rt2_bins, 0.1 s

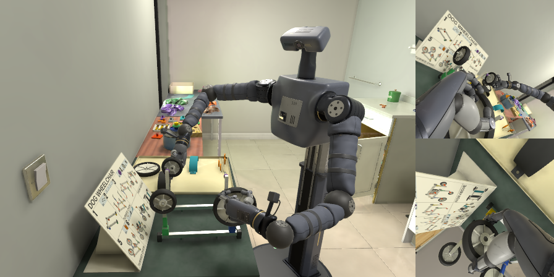R 601 -166 993, 44 90 -1, 24 -13 -96, 93, tips 15 -6 125, 23 104 125, 6 99 126, -10 43 56, -22 42 51. L 501 197 1043, -45 -89 1, -89 45 1, 19, tips 17 -23 106, 17 -70 108, 6 -44 75, -10 -41 66, -22 -39 60. Base. Camera 939 869 1523, -42 -84 -35, -90 44 1

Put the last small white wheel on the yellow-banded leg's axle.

0 128 128 128 128 128 128 45 129 121 127 129 131 127 127 132 128 128 128 128 128 128 128 128 128 128 128 128 128 204 128 128 128 128 128 128 128 128 128 128 128 128 128 128 128 128 128 128
